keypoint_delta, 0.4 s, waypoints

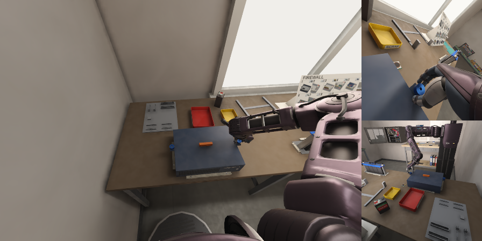R 305 560 360, 0 100 -1, 91 1 42, 27, tips 12 19 105, 20 59 105, 5 58 105, -8 34 48, -18 34 44. Base. Head -12 48. Camera 662, 0 74 67, 100 0 0

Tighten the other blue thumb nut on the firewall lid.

R500500500532500474469500526t501501500i500500500m500501500r500500506l500499504 B500500500
